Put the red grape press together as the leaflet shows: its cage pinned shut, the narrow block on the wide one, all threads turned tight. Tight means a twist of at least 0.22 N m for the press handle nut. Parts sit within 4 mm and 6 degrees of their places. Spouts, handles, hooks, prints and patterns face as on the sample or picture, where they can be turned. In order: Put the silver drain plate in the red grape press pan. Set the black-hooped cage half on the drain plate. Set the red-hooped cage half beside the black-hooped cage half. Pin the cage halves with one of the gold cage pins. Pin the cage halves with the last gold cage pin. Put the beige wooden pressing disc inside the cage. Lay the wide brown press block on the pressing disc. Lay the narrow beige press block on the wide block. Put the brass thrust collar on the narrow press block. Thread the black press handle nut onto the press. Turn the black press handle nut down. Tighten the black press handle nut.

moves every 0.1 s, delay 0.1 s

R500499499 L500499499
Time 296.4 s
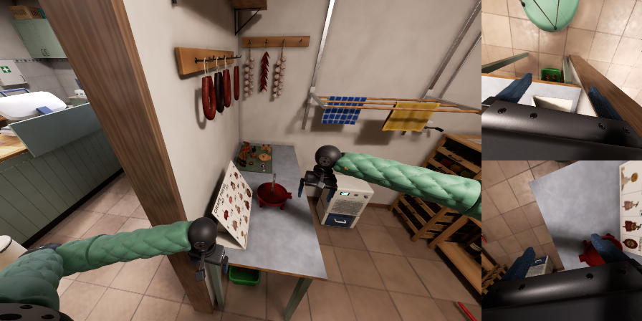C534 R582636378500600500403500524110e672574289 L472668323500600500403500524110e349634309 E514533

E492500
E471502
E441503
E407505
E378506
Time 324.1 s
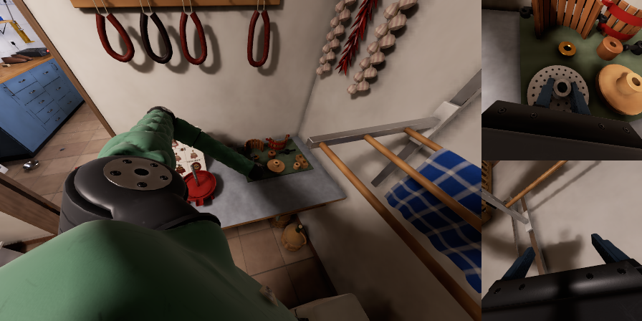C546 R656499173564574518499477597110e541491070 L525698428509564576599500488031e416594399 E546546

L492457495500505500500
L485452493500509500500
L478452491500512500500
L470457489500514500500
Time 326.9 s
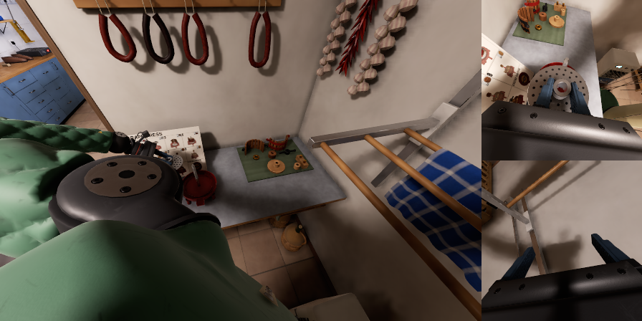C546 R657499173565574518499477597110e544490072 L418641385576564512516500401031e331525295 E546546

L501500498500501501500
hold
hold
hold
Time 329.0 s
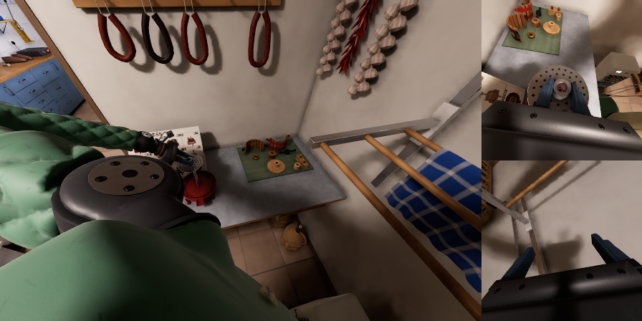C546 R656499173565574518499477597110e543490071 L443643387576564511514500401031e334526312 E546546

L503510500
L501512500
L501515500
L501524500
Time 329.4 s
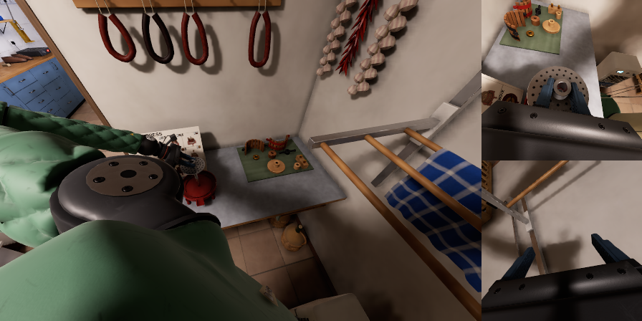C546 R656499173565574518499477597110e543491071 L444648388576564511514500401031e334530316 E546546

L502532500
L502537500
L502541500
L502541500500500501500
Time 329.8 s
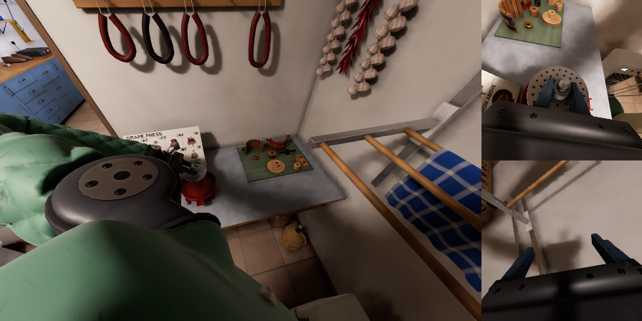C546 R656499173565574518499477597110e543490071 L444664388577563511514500401031e334543322 E546546

L502541500
L501540500
L501538500
L501529500
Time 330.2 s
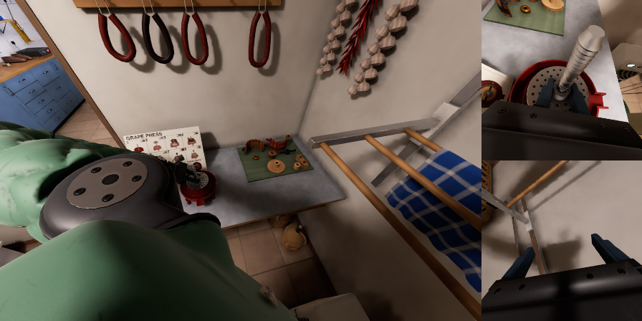C546 R656499173565574518499477597110e543491071 L444682388576564511514500401031e336556327 E546546

L501522500
L501514500
L501508500500500500517
L501503500
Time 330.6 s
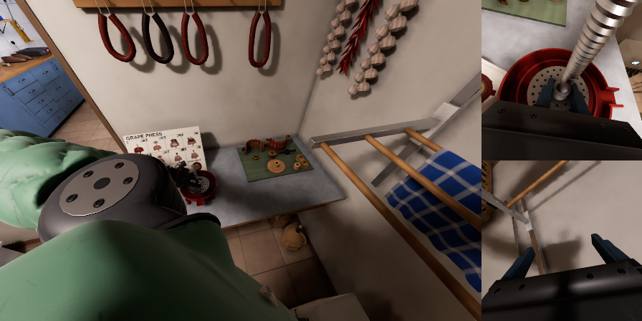C546 R656499173565574518499477597110e543491071 L444689388576564511514500401031e336562328 E546546

hold
L501499500
hold
hold
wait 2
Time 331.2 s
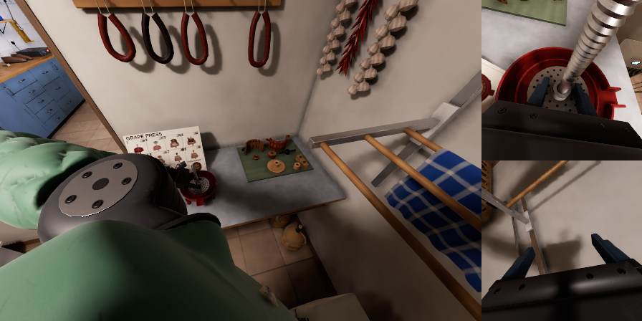C546 R656499173565574518499477597110e543490071 L444690388576564511514500401048e336563328 E546546

hold
L500498499
hold
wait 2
L493493499
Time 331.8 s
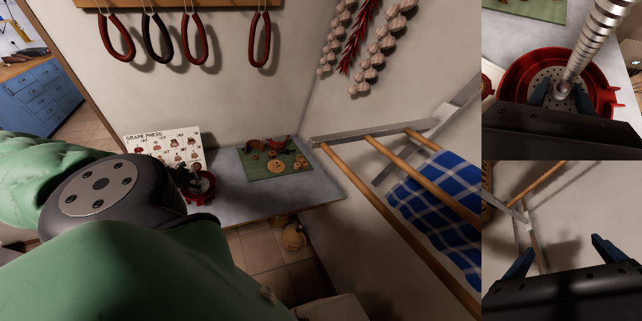C546 R656499173565574518499477597110e543490071 L444689388576564511514500401048e336562328 E546546

L485485498
L476478495
L473474496500500500490
L478475503
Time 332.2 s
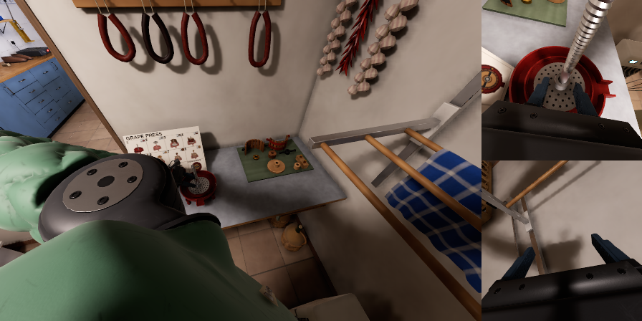C546 R656499173565574518499477597110e543491071 L437683386576564511514500401048e334557322 E546546

L487478513500500501500
L501482527500499502500
L512485539500499503500
L520486546499499504500
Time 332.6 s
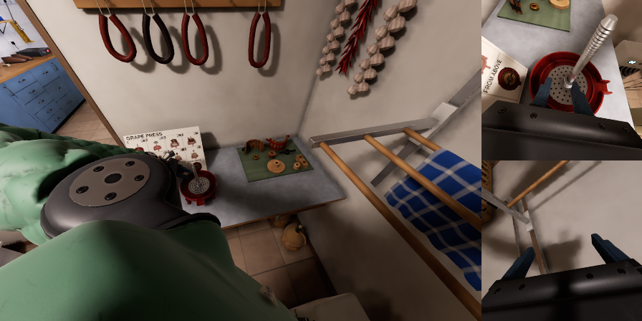C546 R656499173565574518499477597110e543490072 L433675395575565512515500401038e334549321 E546546

L524487547499499504500
L529489544499499504500
L533489542500499504500
L537491539500499504500
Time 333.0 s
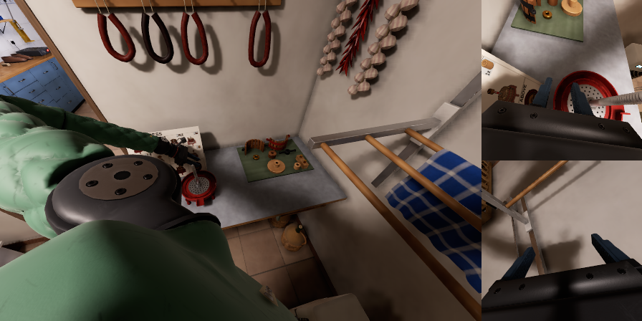C546 R656499173565574518499477597110e543490070 L443670413571570511516500401038e341544338 E546546

L539494535500499504500
L542495534500499504500
L544496533500499505500
L543497531499499505500
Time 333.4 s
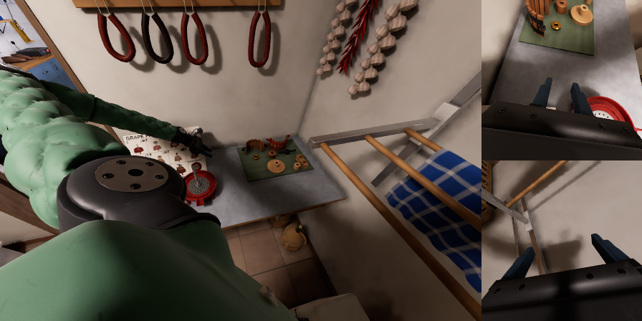C546 R656499173565574518499477597110e543491071 L460668428567574512517500401038e353543358 E546546

L544497531499498504500
L542496531500498504500
L543495531500499504500
L542495531500499504500
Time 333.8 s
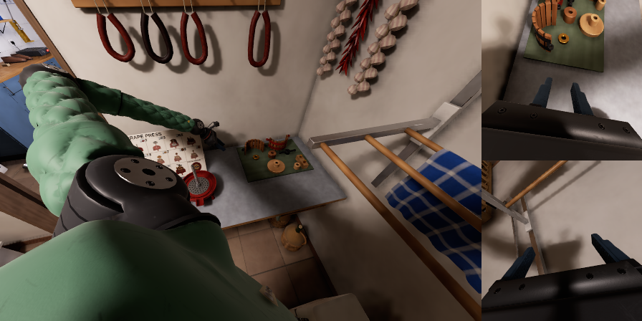C546 R656499173565574518499477597110e542490070 L478667442561578512519500402038e364548371 E546546

L542495531500499504500
L542496531500498504500
L543498532499498504500
L542501533499499504500
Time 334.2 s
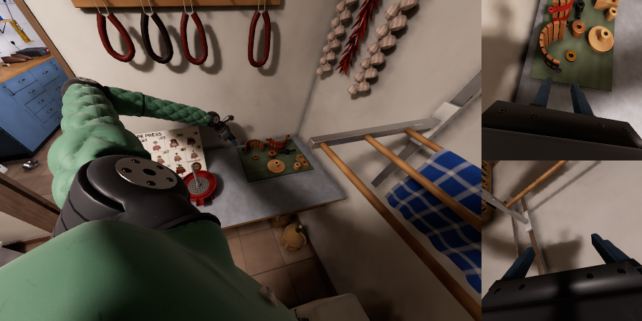C546 R656499173565574518499477597110e542491070 L496667455557582512520500402038e375560381 E546546

L540504535500499504500e539529525
L537506535500499504500
L537508535500499504500
L531512530500499503500
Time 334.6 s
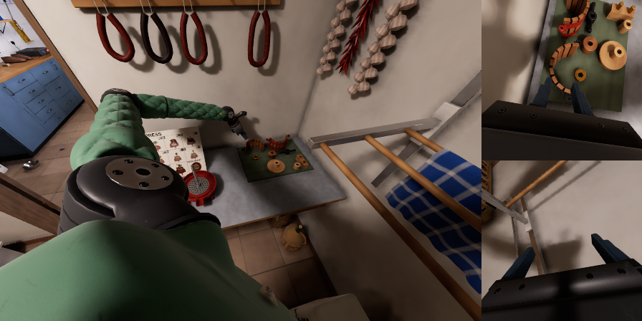C546 R656499173565574518499477597110e542491070 L512669470552585511521500402038e390572391 E546546

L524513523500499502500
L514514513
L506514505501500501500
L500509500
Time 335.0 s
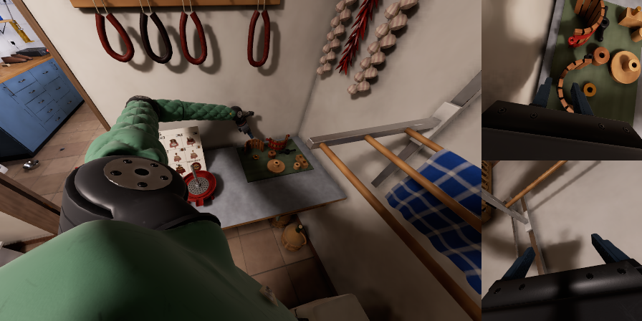C546 R656499172564574518499477597110e541491069 L521676479549586511522500403038e404581397 E546546

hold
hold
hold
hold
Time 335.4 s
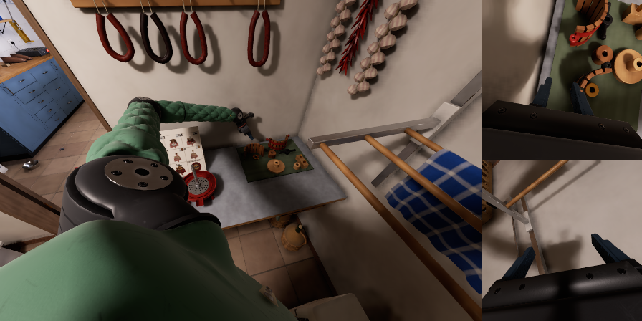C546 R656499172565574518499477597110e541491070 L521678479549586512522500402038e405583397 E546546

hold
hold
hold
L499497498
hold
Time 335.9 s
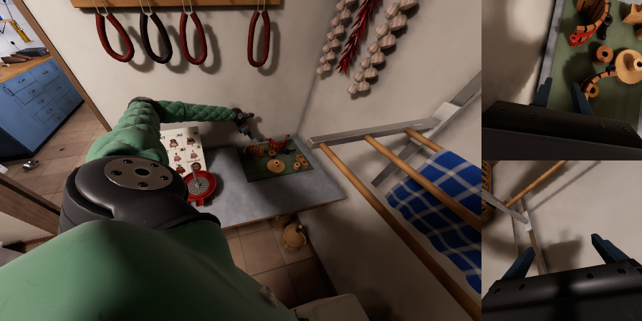C546 R656499172565574518499477597110e541491069 L521678479549586512522500402038e405583397 E546546

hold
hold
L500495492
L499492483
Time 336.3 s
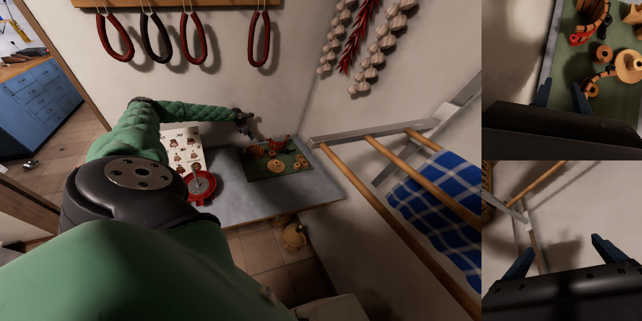C546 R656499172565574518499477597110e541491070 L521678479549586512522500402038e405582397 E546546

L497489474500501500500
L497489468
L496494471
L498500476
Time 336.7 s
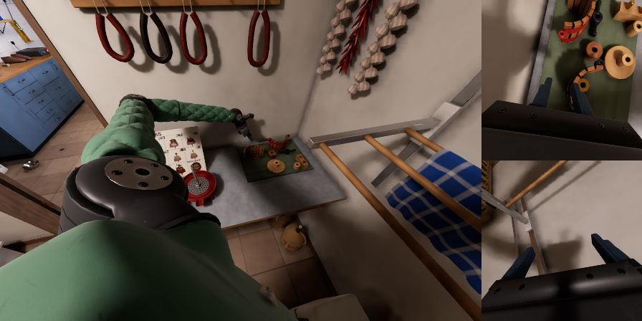C546 R656499172565574518499477597110e541491069 L520674468549586511522500402038e397578394 E546546

L499507486
L500511493
L501507497
L500501498
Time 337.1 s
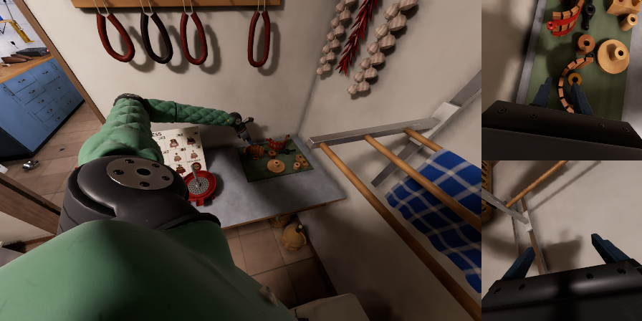C546 R656499173565574518499477597110e542491070 L519677464549586511522500402038e397578394 E546546

hold
hold
hold
hold
